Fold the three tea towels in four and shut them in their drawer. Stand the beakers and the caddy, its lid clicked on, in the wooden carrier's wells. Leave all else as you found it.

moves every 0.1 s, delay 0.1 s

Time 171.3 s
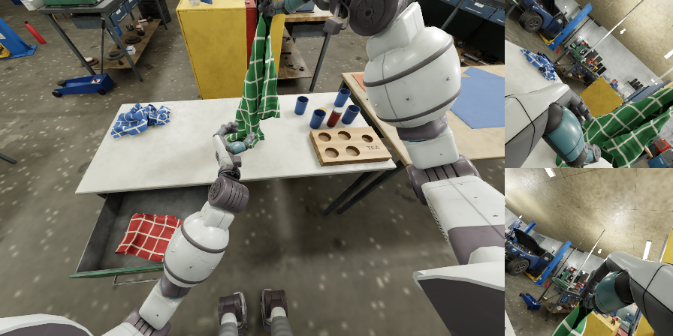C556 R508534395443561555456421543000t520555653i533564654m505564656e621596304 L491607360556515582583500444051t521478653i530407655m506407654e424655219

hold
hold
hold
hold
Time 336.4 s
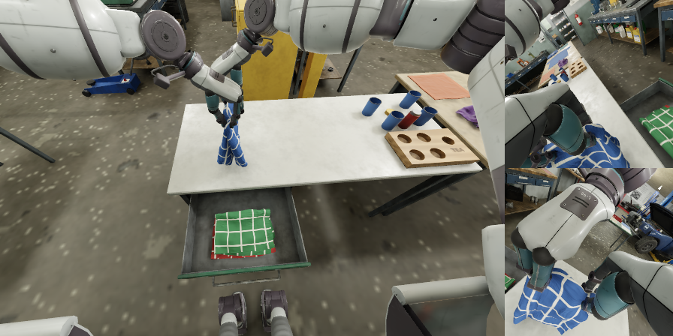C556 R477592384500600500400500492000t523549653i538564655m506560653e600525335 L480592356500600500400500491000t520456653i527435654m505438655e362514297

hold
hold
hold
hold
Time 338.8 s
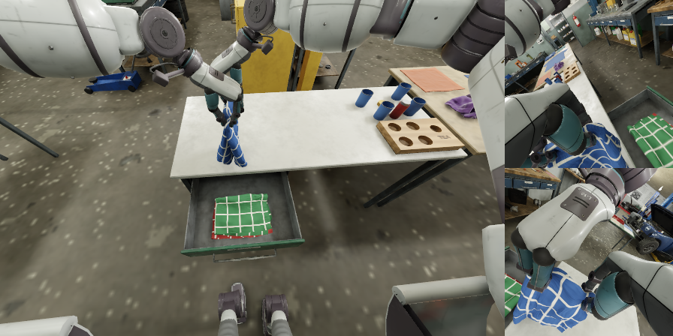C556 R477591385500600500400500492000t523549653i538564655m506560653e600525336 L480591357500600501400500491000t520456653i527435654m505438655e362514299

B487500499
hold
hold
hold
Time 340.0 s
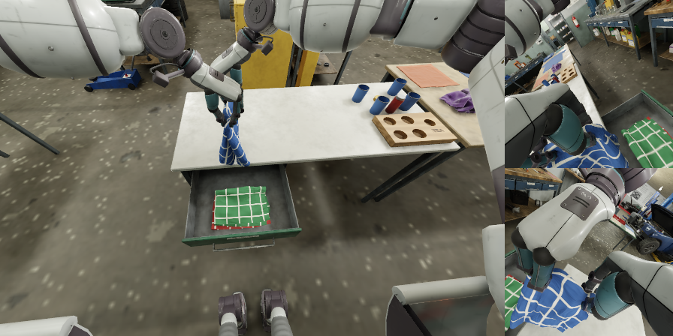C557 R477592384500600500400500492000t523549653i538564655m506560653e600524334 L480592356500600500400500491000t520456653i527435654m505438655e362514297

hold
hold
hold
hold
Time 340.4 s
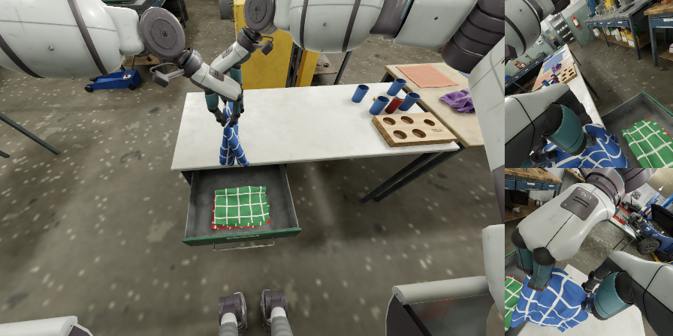C556 R477592384500600500400500492000t523549653i538564655m506560653e600524335 L480592356500600500400500491000t520456653i527435654m505438655e362514297

R500500500
hold
hold
hold
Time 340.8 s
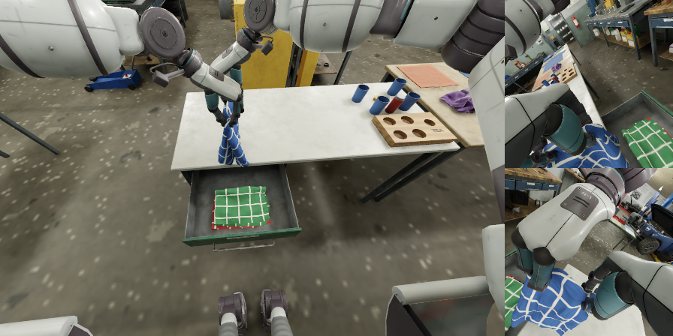C556 R477592384500600500400500492000t523549653i538564655m506560653e600525335 L480592356500600500400500491000t520456653i527435654m505438655e362514297

hold
hold
hold
hold
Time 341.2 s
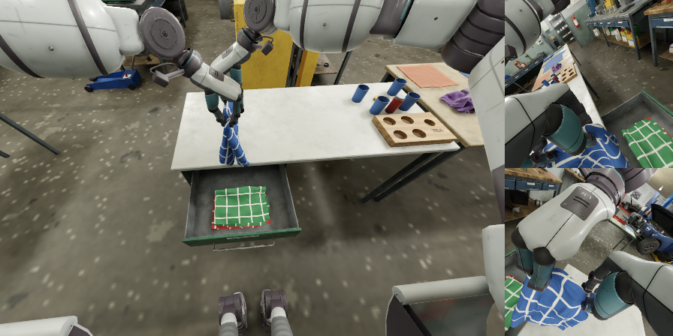C556 R477592384500600500400500492000t523549653i538564655m506560653e600525335 L480592356500600500400500491000t520456653i527435654m505438655e362514297

hold
hold
hold
hold
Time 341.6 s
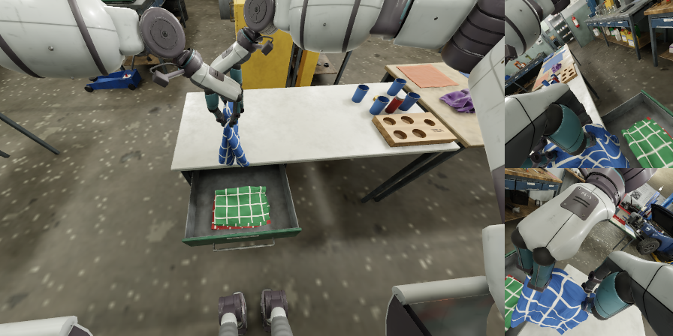C556 R477592384500600500400500492000t523549653i538564655m506560653e600525335 L480592356500600500400500491000t520456653i527435654m505438655e362514297

hold
hold
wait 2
R499500499 L499500499
R496500494 L496500493
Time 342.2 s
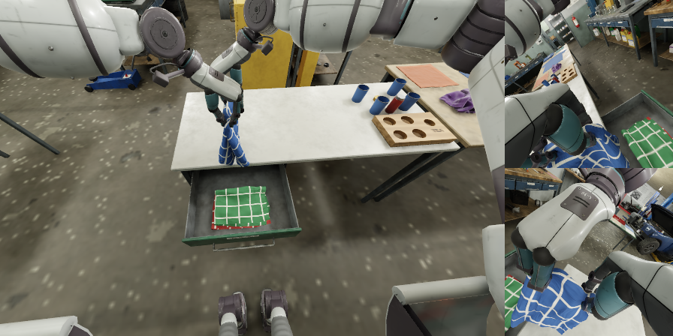C556 R477592384500600500400500492000t523549653i538564655m506560653e600525335 L480592356500600500400500491000t520456653i527435654m505438655e362514297

R491500487 L491501486
R485500477 L485501478
R479501471e495492501 L480501471e479500475
R476502469e492491502 L476501468e477500471
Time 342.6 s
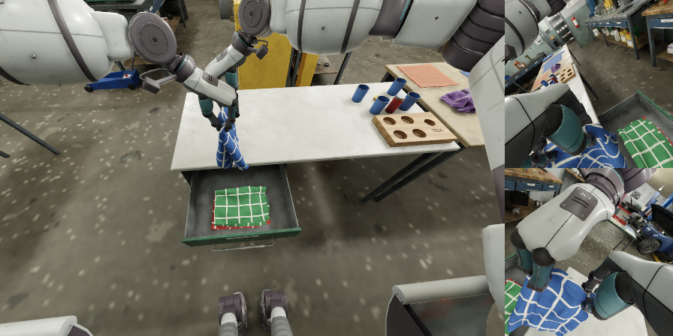C556 R473592378500600500400500492000t523549653i538564655m506560653e600524335 L476592350500600500400500491000t520456653i527435654m505438655e358514293

R475502470e489491503 L475502469e476502469
R475504471e488493504 L475504470
R475505472e484493505 L475505472
R474505473500499501500e483494505 L473505473
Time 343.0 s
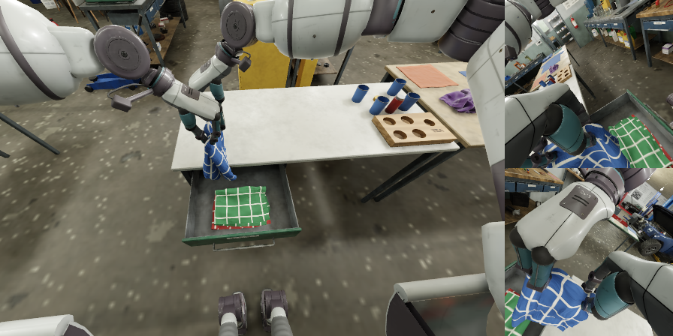C556 R463593366501600500400501492000t523549653i538564655m506560653e595520336 L466593337500600501400500491000t520456653i527435654m505438655e348515280

R472503475e482493505 L472504474
R470505475e478493506 L471505474
R469506476 L469506475
R469505479 L468505478
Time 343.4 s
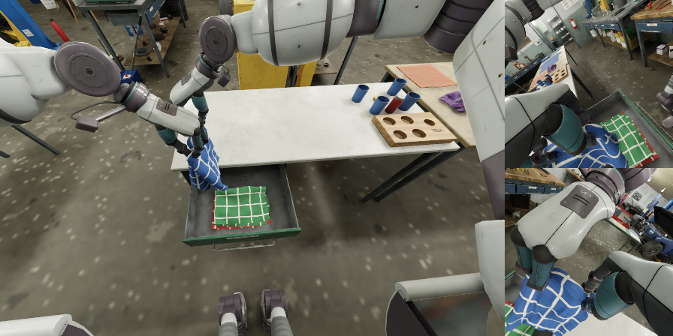C556 R451596355500600500400500491000t523549653i538564655m506560653e587517339 L454595327500600501400500491000t520456653i527435654m505438655e339520266

R468506479 L468507479
R468507480e468495506 L468508479
R467507481e467493505 L467507480
R467508482e467494504 L467508481
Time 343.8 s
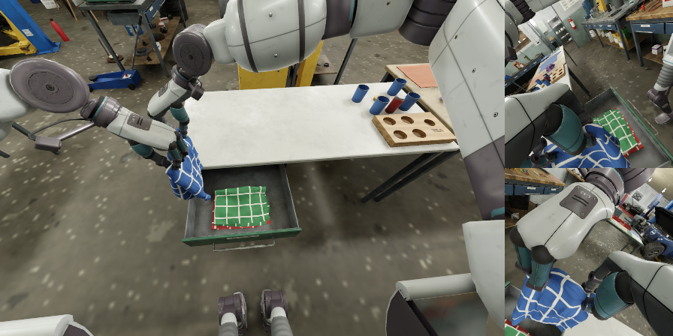C556 R438598346500600500400500491000t523549653i538564655m506560653e575515341 L441598318500600501400501491000t520456653i527435654m505437655e332526248

R467509483e466498504 L467509482
R467511485e465499503 L467512483499499501500
R468514486 L467514485
R468515488 L467515488
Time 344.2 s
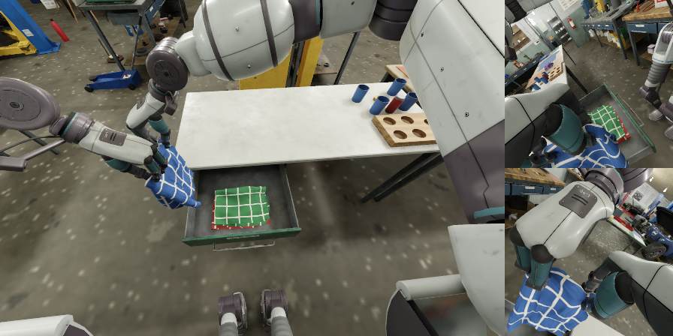C556 R425603339500600500400500491000t523549653i538564655m506560653e561514343 L428602311500600500400500491000t520456653i527435654m505437655e328533231

R469520489 L468520488
R472524492e466509501 L472524491
R476527494 L476528493
R484532497 L483532495
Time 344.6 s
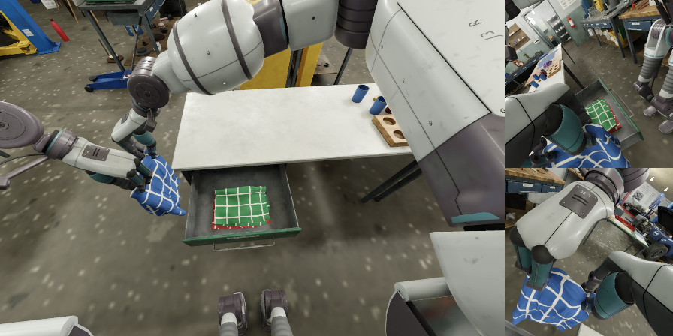C556 R413611335500600500400500491000t523549653i538564655m506560653e547517344 L416611307500600500400500490000t520456653i527435654m505437655e327537218

R493533499 L493532497500500501500
R511528502500500502500e509516503 L511528500500500502500
R527522503500500503500e525510503 L527523502500500503500e501494531
R537517505500500504500e535507503 L536518504500500504500e503492539
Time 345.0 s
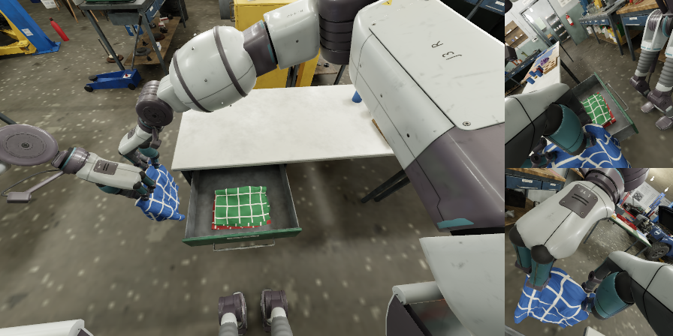C556 R412623334499600500400499491000t523549653i538564655m506560653e543524344 L415623306499600500400499491000t520456653i527435654m505437655e328539218

R539516505500500504500e538508501 L538515504500500504500e503495543
R539516504500500503500e539510501 L538516503500500503500
R538516504500499503500e539510499 L538515503500500502500
R537516504499499503500e539511498 L538515503500500502500
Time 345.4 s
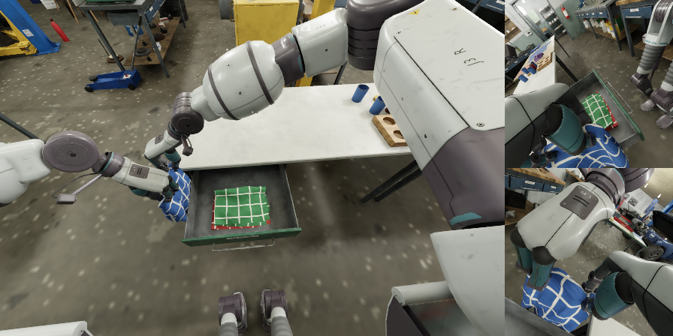C556 R426630335494600500401494491000t523549653i538564655m506560653e556526345 L429630307493600500401493491000t520456653i527435654m505437655e328537234

R537515505499500503500 L538514504500500503500
R538518503499500503500 L538517503
R537518504500500503500 L537518503500500502500
R536520504500500502500e535515494 L536520503500500502500
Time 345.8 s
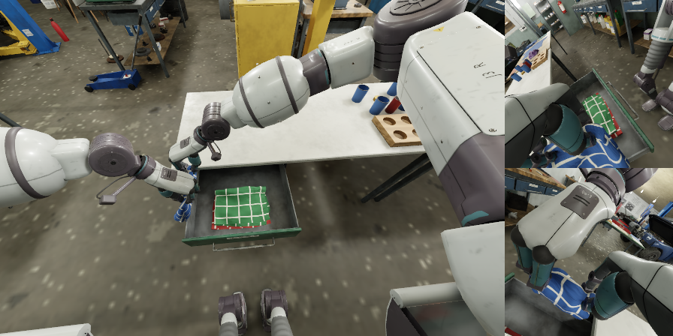C556 R441637337489599499401489491000t523549653i538564655m506560653e571532344 L443637309490599499401489491000t520456653i527435654m505437655e333536254

R534521503500500502500e532514493 L534520503500500502500
R530520503499500502500e529515493 L531519502500500502500
R526517503499500502500e525514493 L527517502500499502500
R520515502 L521514501
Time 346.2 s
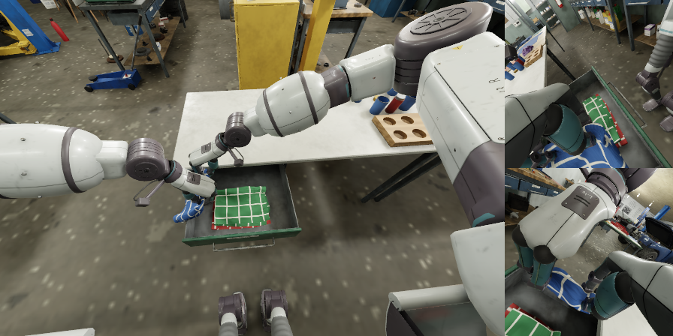C556 R453644338486599499401486491000t523549653i538564655m506560653e585538341 L456644310485599498401485491000t520456653i527435654m505437655e341539272

R513509501500500501500 L515510501
R506504501 L509504500501500500500
R502502500
hold
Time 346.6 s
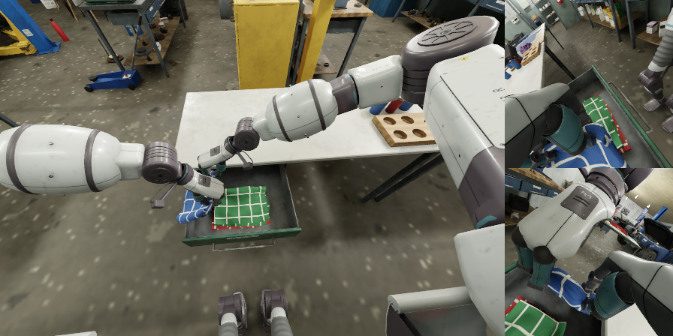C556 R458648339484599499402484491000t523549653i538564655m506560653e591542339 L461648310484599499402484490000t520456653i527435654m505437655e346542280

hold
hold
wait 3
R505503500 L505504501
R511508501500499501500 L511509502500500501500e511503516
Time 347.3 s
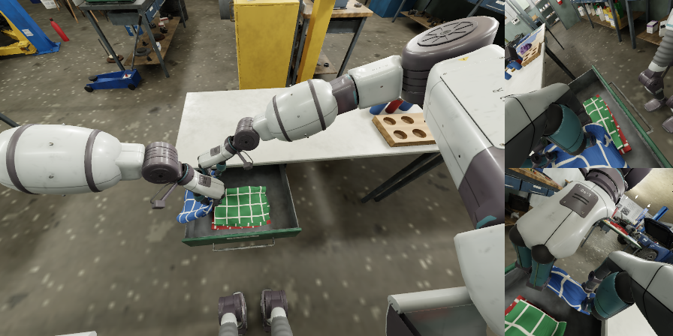C556 R458648339485599499402485491000t523549653i538564655m506560653e591542339 L461648310484599499402484490000t520456653i527435654m505437655e346542280

R520514503 L519514502
R525517505500500502500 L524516504500500502500
R527519504500500502500 L526519504499500502500
R526519503500500502500 L526519504
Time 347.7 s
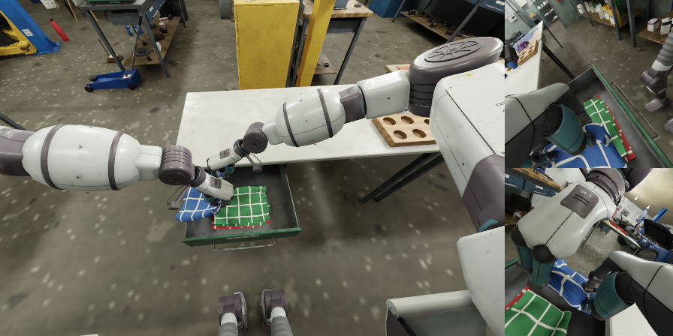C556 R466654340483599498402483491000t523549653i538564655m506560653e598548336 L469654312482598499402482491000t520456653i527435654m505437655e352545288

R526518503500500502500e527524483 L526519503500500501500
R526519503e527525482 L526519503500500502500
R527519504500500502500e526525480 L527518503
R527520504499500502500 L527519503500500502500
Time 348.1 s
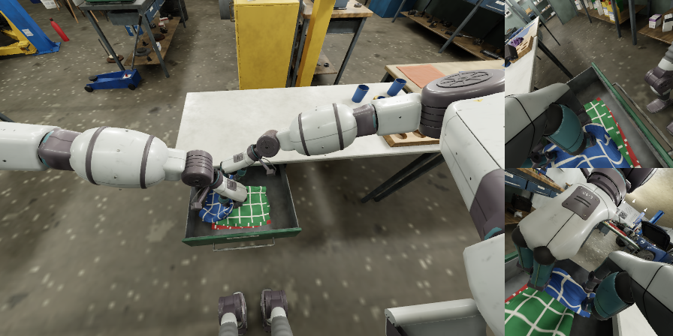C556 R477661341481598499402480491000t523549653i538564655m506560653e609558329 L479661313480598498403480491000t520456653i527435654m505438655e362552299

R527518505 L527518504
R526520503500500502500 L526520503500500502500e528518520
R526519504500500503500 L525520504e529517519
R527519504 L526519504501500502500
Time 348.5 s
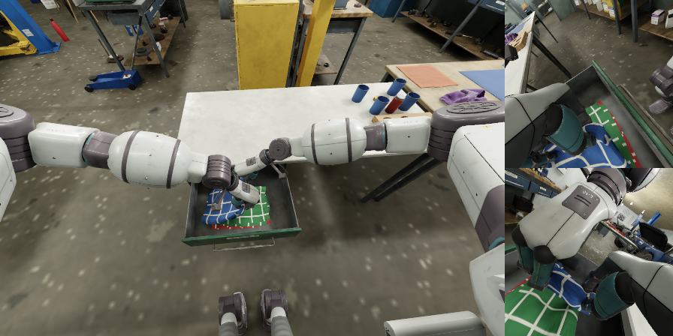C556 R487669343477597498403477491000t523549653i538564655m506560653e619569320 L490669314477597497403477491000t520456653i527435654m505437655e373560308

R527518504500500502500 L527518503501500502500
R527518503500500502500 L527518503500500502500
R527518503e514514481 L527518503
R526517503e512509485 L527517503
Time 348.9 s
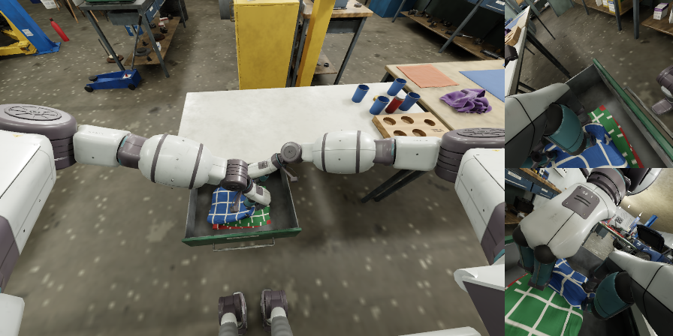C556 R498677344474597498404474491000t523549653i538564655m506560653e627578310 L500677316474597497404474491000t520456653i527435654m505438655e385567315

R524515503e510507487 L524515503
R522514502e509507488 L521513502
R517508503 L516509502
R512507501 L512507501
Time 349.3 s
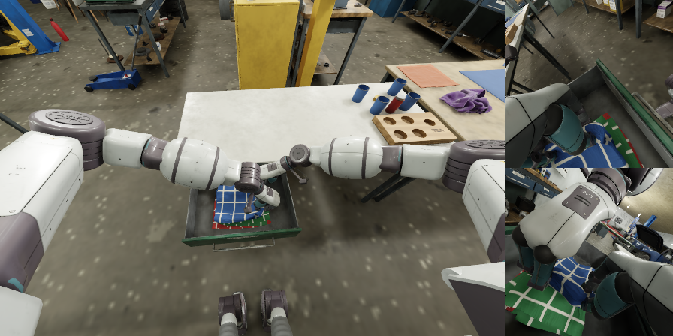C556 R508682345474597498404474491000t523549653i538564655m506560653e631581304 L510682317474597497404474491000t520456653i527435654m505437655e395573318

R505503501 L506503501
hold
R500500500
hold
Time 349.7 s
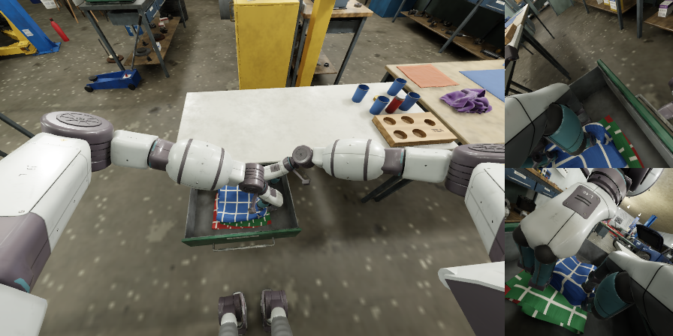C556 R510684345474597498404474491000t523549653i538564655m506560653e633582302 L512683317474597498404474491000t520456653i527435654m505438655e399575319

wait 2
R501500500t501525490i491485493m500496497 L501500500t504473490i502513494m502508495
R502500500t500507496i492498497m500509500 L502500500t503490495i502499498m501495498
R503500500t499486500i494519501m500520501 L503500500t501510500i502484501m501484500
R503499501t500477501i498519500m500526502 L503500500t500517500i500478501m500480500
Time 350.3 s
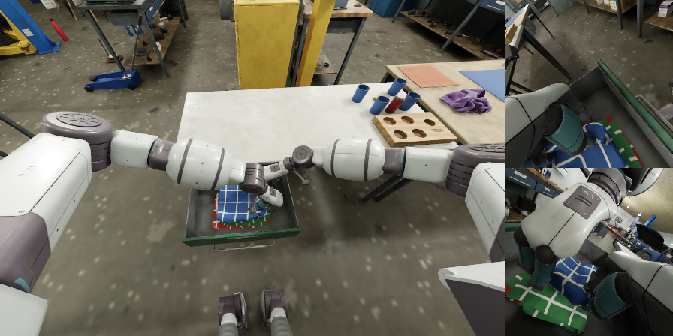C556 R510684345474597498404474491000t521550653i532567656m506562653e633582302 L513683317474597498404474491000t521455653i530435654m506435655e399575319

R503500500t501475501i499519499m500521501 L503500500t500521501i500478501m500483499
R503500500t500487500i500511499 L502499500t500512501i500488501m500487500
Rt500496500i500504499 L502499500t500504500i500497500
R502499500t500501500m500501500 L503499501m500497501
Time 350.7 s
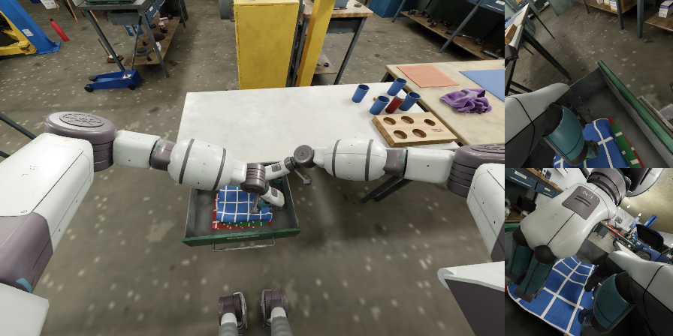C556 R511683345474597498404474491041t521527653i530587655m506588654e634582302 L514683317474597497404474491039t521473653i530411654m506415654e400575319

R503500500 L503500501t500499500
R503500500 L503500500
R503500500 L503500500
R502499500 L503500500e504498502
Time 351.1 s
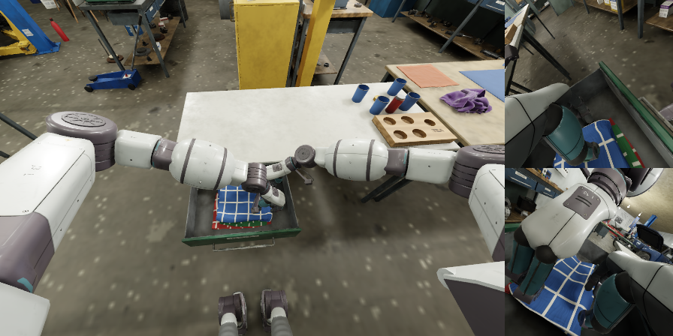C556 R512683346474597498404474491041t521527653i530588654m506589654e634582301 L515683317474597497404474491041t521473653i530412654m506412655e400575320

R503499501 L502500500
L502499500
R502501500
R500500500 L501500500
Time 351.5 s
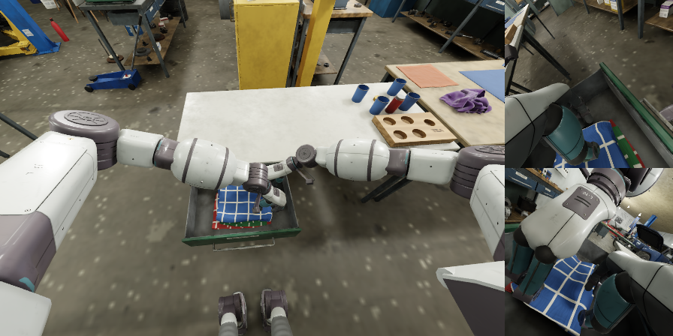C556 R513683346474597498404474491041t522527653i530588654m506589654e635582301 L516683318474597498404474491041t521473653i530412654m506412655e402575320

hold
hold
R499492501500500499500 L500491499
R498482502500500498500 L499481498500500498500
R499468502e506475507 L495471498501499495500
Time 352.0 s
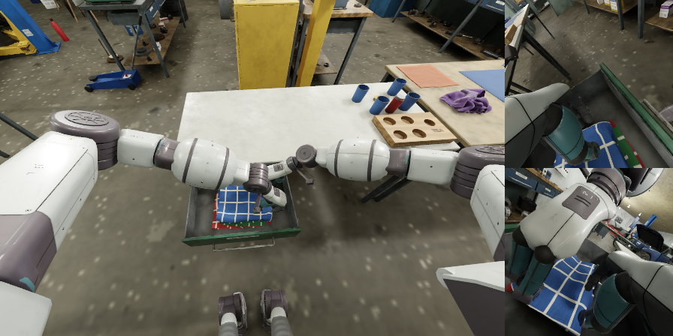C556 R513683346475597498404475491041t522527653i530588654m506589654e635581301 L516682317474597497404474491040t521473653i530412654m506412655e402575320

R500461500500501498500 L488468498501499491500
R504456499500501500500 L476469498501498488500e452484479
R507457497499502501500 L466474498501498487500
R511459496499502502500 L458482498502498486500
